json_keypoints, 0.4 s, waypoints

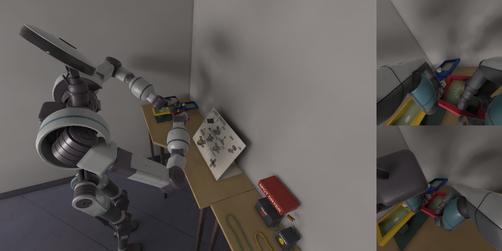R 593 364 93, -25 70 -67, 94 33 0, 1, tips 24 42 153, 26 70 155, 9 56 78. L 612 452 111, 29 17 -94, -67 -67 -33, 0, tips 30 -54 100, 26 -57 153, 8 -54 93. Base. Camera 200 -827 1019, 30 72 -62, 93 -36 3
{"right": {"points": [622.5, 280.2, 173.4, 582.8, 360.8, 93.1, 602.6, 367.8, 93.0], "thumb": [24.1, 41.6, 152.8], "index": [26.4, 70.0, 154.7], "middle": [8.7, 56.0, 78.4]}, "left": {"points": [577.3, 431.6, 224.1, 605.5, 445.2, 107.9, 618.9, 458.6, 114.4], "thumb": [29.6, -54.1, 99.9], "index": [26.3, -56.6, 152.6], "middle": [8.2, -54.3, 93.0]}, "base": [0.0, 0.0, 0.000]}

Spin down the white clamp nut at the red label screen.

{"right": {"points": [621.3, 282.3, 173.6, 581.9, 362.7, 93.0, 600.7, 369.4, 93.0], "thumb": [24.9, 70.0, 141.5], "index": [30.2, 42.4, 141.9], "middle": [8.7, 55.4, 79.0]}, "left": {"points": [593.6, 468.3, 223.7, 622.3, 481.6, 107.5, 635.6, 495.1, 114.1], "thumb": [29.8, -54.5, 99.9], "index": [25.6, -59.5, 153.5], "middle": [8.1, -54.8, 92.8]}, "base": [-0.4, 0.4, 0.001]}
